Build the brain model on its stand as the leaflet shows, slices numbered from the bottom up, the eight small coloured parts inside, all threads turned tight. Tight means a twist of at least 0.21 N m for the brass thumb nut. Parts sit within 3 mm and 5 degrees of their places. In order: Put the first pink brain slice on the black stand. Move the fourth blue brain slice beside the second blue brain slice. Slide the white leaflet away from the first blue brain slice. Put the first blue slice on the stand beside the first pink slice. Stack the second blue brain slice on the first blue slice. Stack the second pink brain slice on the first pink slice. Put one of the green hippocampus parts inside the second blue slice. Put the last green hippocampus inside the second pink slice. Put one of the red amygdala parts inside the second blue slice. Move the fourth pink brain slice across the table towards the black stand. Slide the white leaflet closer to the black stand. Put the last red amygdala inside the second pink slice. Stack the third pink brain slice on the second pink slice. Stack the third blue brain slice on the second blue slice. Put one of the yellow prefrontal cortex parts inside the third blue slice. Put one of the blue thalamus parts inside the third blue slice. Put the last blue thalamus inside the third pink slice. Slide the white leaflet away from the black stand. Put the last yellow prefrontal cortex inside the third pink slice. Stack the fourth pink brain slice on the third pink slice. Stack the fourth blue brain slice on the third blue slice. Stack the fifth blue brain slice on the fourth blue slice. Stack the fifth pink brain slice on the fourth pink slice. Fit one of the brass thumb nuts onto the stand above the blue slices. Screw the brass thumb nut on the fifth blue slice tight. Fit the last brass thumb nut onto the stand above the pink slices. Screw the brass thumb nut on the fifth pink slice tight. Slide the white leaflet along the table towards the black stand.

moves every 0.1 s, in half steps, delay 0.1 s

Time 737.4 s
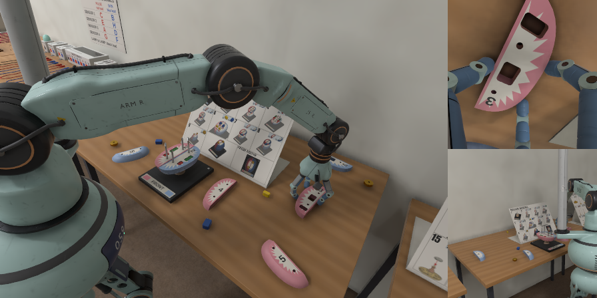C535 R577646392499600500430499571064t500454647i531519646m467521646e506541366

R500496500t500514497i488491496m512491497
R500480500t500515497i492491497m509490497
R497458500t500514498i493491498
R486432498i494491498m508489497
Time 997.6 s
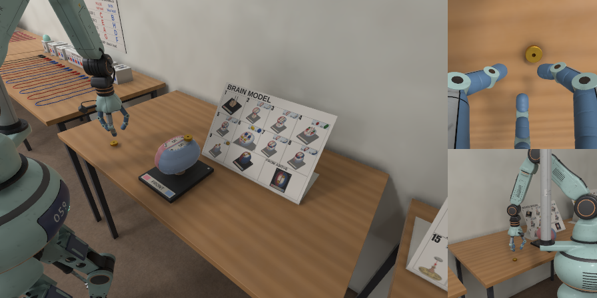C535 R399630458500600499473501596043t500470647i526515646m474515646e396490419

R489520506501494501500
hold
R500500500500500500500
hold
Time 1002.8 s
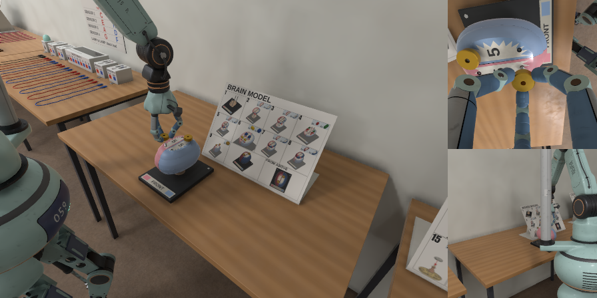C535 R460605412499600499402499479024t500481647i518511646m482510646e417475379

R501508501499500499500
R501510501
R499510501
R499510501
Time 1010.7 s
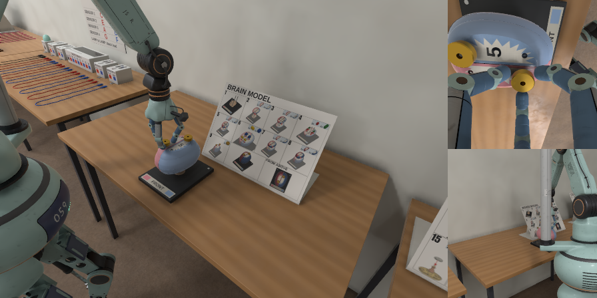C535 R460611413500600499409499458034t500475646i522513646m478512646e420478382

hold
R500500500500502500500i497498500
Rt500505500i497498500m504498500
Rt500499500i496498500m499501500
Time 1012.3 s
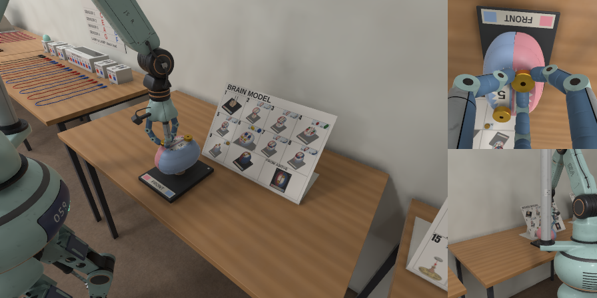C535 R460611412500600498478501597023t500481646i518509646m483510645e420478382

R500498503501610499500
R501498501501610499500
R501498501501608499500i470486480m527483481
R501498501500608497500
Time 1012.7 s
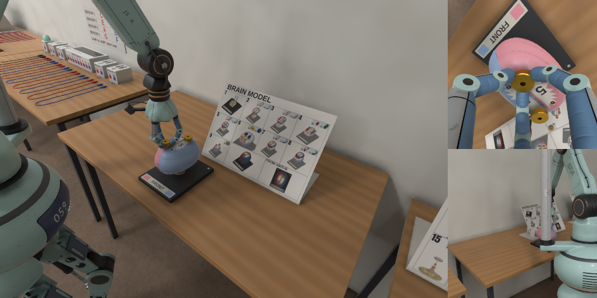C535 R460611412499600499556501583023t500481646i518509646m483510645e420478382

R501498501500610497500
R501498501501610499500
R501498501501608499500
R501500501501608499500
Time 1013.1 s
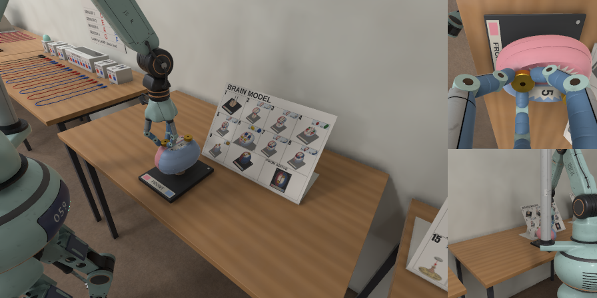C535 R459611412500600498599501515023t500481646i517509646m483510645e420478382

R503500500501608499500
R503498500501610499500
R503498500500610497500
R503498500500610497500
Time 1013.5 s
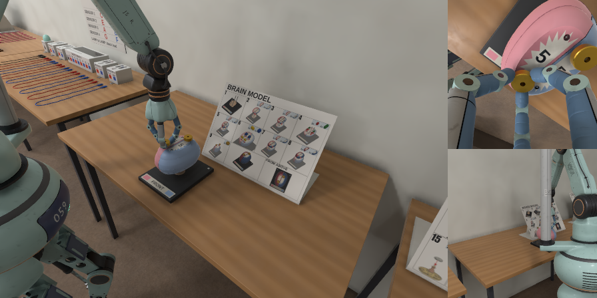C535 R460611413500600499585500447023t500481646i517509646m482510645e420478382

R503498500501608499500
R503500500501610499500
R501498499500610500500
R501498499500608500500
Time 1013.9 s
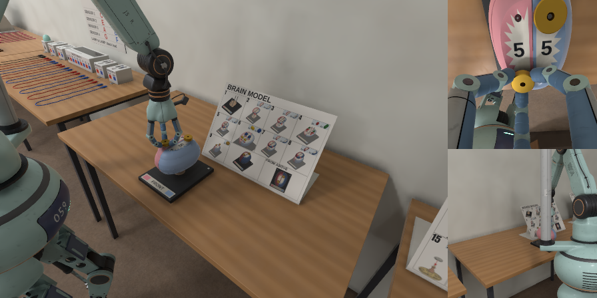C535 R460612413500600499518499402023t500481646i517510646m482509646e420478382

R501500499500608497500
R500498500500602497500
R500498500500564500500
R500498500500524500500
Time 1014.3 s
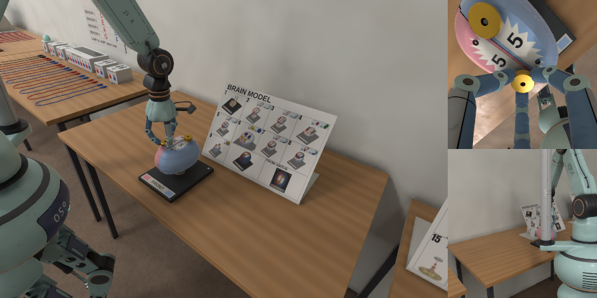C535 R460612413500600499447499416023t500482646i517510646m482510646e420478382

hold
hold
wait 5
Rt500512495i484493492m515491492
R500496500500498500500t500499500i499500500m501500500
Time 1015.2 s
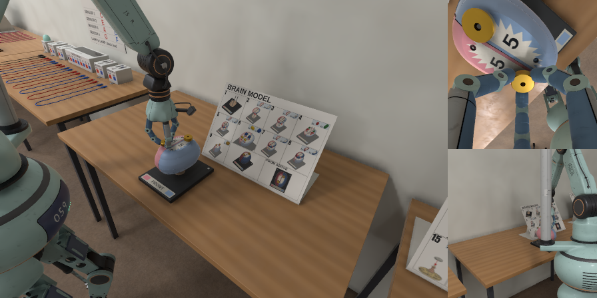C535 R460612413500600499443499418023t500481646i517510646m482510646e420478382

Rt500498500i502501500m498501500
R500498500500490500500t500497500i503501500m497501500
R500500500499450501500
R500500500499408501500
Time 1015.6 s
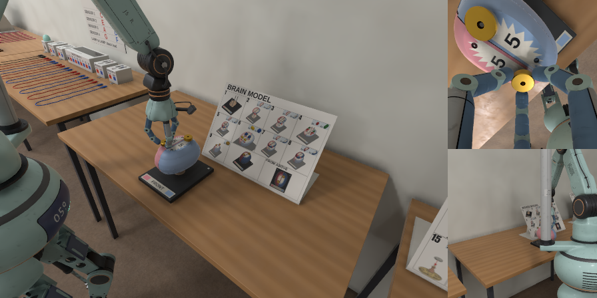C535 R460611413500600499450499414029t500478646i520511646m479511646e420478382

R499500499499388501500t500499500
R499500499500384500500t500498500i501501500m500501500
R500500500501380501500t500498500
R500500500499382501500t500498500
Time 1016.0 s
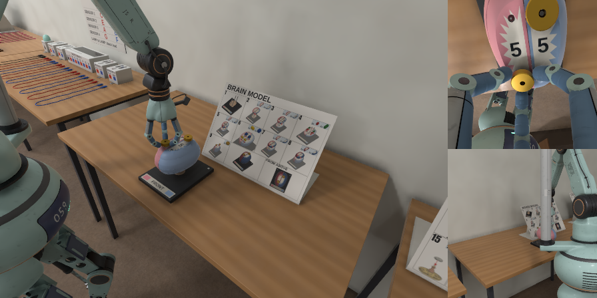C535 R460611413500600499541499409032t500476646i521512646m479512646e420478382

R500500500499384501500m499501500
R500500500499382501500
R500500500499382501500i501500500
R500500500500380503500
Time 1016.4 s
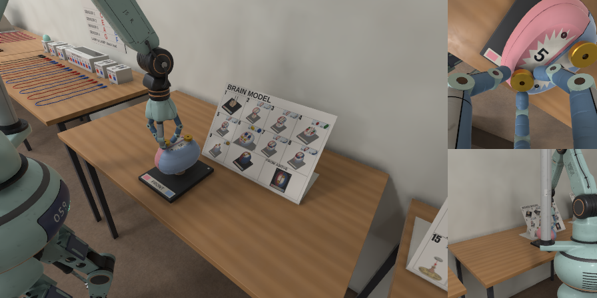C535 R460611413500600498593499463033t500475646i521512646m478512646e420478382

R500500500500384503500
R500500500499382501500
R500500500499382501500
R500500500499384501500
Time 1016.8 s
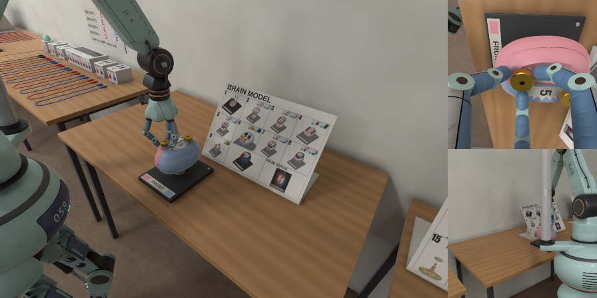C535 R460611413500600498587501548034t500475646i522512646m478513646e420478382

R500500500499384501500
R500500500500380503500
R500500500500380503500
R500500500500384500500
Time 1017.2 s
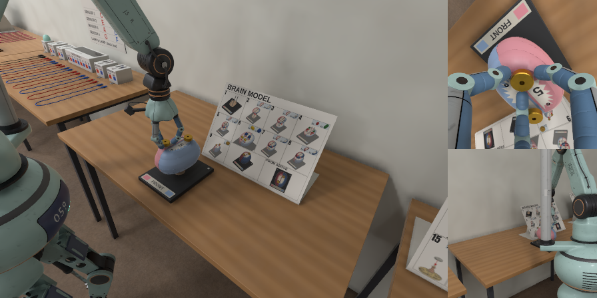C535 R460611413499600498518502598034t500475646i522512646m478513646e420478382

R500500500500382500500
R500500500499382501500
R501500501499382501500
R501500501499382501500
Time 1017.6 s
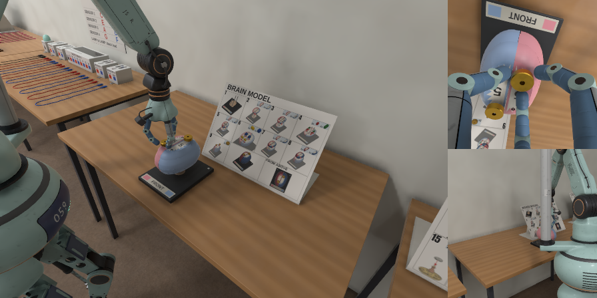C535 R460611413500600498428501569034t500475646i522512646m478513646e420478382

R500500500499384501500
R499500499500384500500
R499500499501382501500
R500500500499390501500
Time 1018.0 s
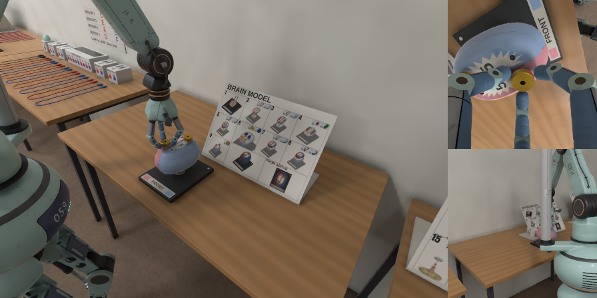C535 R460611413500600499400500500034t500475646i522512646m478513646e420478382

R501500501499430501500
R500500500500474500500
hold
hold
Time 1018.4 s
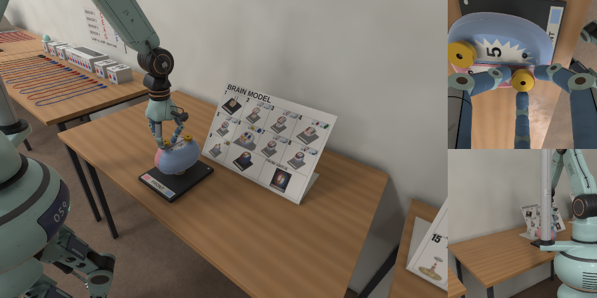C535 R460611413500600498409499458034t500475646i522512646m478513646e420478382

hold
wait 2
R501502501
hold
hold
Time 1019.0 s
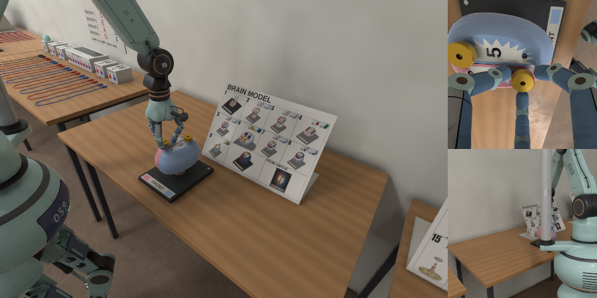C535 R460611413500600499409499459034t500475646i522512646m478513646e420478382

hold
Rt500504500i496498500m503498500
R500500500500502500500
Rm504498500
Rt500504500i500501500m504498500
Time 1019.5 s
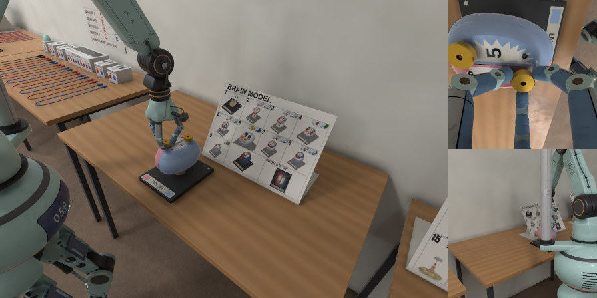C535 R460611413500600499409499459028t500479646i520511647m481511646e420478382

Rt500504500
R500500500500508500500t500499500i498499500m501500500
R499500499500546500500t500508496i486492494m512493494
R499500499500586500500t500516492i477486487m521487487
R500500500501606499500t500519490i476487485m522486485
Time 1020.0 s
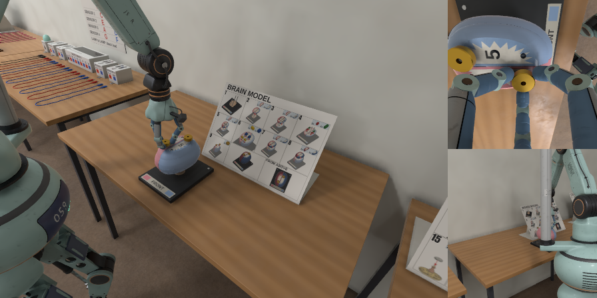C535 R460611413500600498402499482025t500480646i519510646m483511646e420478382

R500500500501610499500t500521489i474486484m524485484
R500498500501610499500t500523487i472485481m526484482
R500498500500608500500t500524487i471484480m527483481
R500500500500610500500
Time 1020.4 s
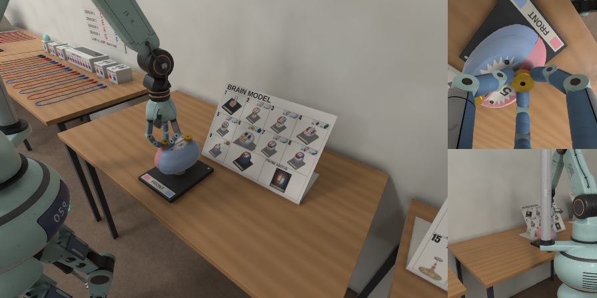C535 R460612413500600499414500550023t500481646i518510646m484510645e420478382

R500498500501608499500
R500498500500610497500
R501498501500610500500
R500498503501610499500
